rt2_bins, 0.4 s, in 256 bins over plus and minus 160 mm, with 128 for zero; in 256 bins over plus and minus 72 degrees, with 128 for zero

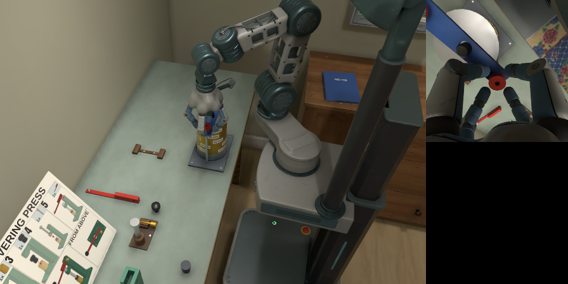R 370 8 1006, 0 0 -100, -5 100 0, 40, tips 0 -29 157, 30 0 158, 0 30 157, -30 0 157. Base. Camera 109 864 1878, 18 -66 -73, -96 -27 0

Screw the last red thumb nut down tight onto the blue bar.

0 128 128 128 128 128 216 191 128 128 128 128 128 128 128 128 128 128 128 128 128 128 128
